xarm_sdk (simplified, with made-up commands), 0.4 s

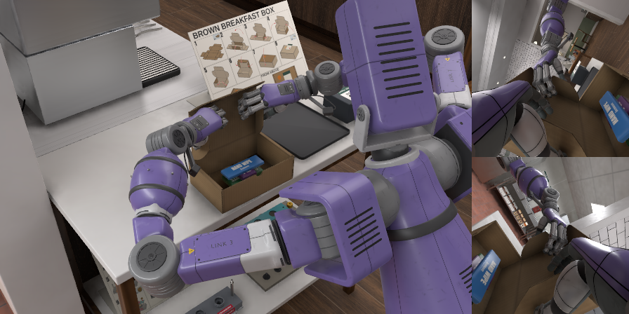R 557 -14 1028, 56 38 -73, 2 88 47, 59, tips 15 8 125, 21 82 125, 4 82 125, -13 83 121. L 560 125 1027, 55 -39 -73, 0 88 -47, 63, tips 15 -4 124, 21 -82 125, 4 -82 125, -13 -83 121. Base. Camera -370 709 1783, 65 -46 -60, -59 -81 -2
right.set_servo_cartesian([557.4, -14.4, 1028.4, 147.1, 29.3, 161.4])
right.set_gripper_position(524)
right.move_thumb(14.6, 8.1, 124.6)
right.move_index(20.8, 82.2, 125.2)
right.move_middle(4.3, 82.4, 125.4)
right.move_ring(-12.8, 82.8, 121.4)
left.set_servo_cartesian([559.6, 125.5, 1027.2, -147.1, 29.2, -162.5])
left.set_gripper_position(562)
left.move_thumb(14.9, -3.7, 123.7)
left.move_index(20.7, -82.4, 125.0)
left.move_middle(3.7, -82.0, 125.1)
left.move_ring(-12.8, -82.5, 121.3)
base.move(0.0, 0.0, 0.0)

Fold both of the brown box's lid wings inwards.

right.set_servo_cartesian([560.1, 2.8, 1026.5, 148.1, 30.6, 163.6])
right.set_gripper_position(375)
right.move_thumb(17.6, 14.1, 124.7)
right.move_index(20.8, 82.2, 125.1)
right.move_middle(4.3, 82.6, 125.4)
right.move_ring(-12.7, 82.4, 121.4)
left.set_servo_cartesian([561.4, 109.1, 1025.9, -148.3, 30.6, -165.0])
left.set_gripper_position(465)
left.move_thumb(17.1, -15.4, 124.1)
left.move_index(20.7, -82.5, 125.0)
left.move_middle(3.7, -82.3, 125.2)
left.move_ring(-12.7, -82.1, 121.3)
base.move(0.0, -0.1, 0.0)
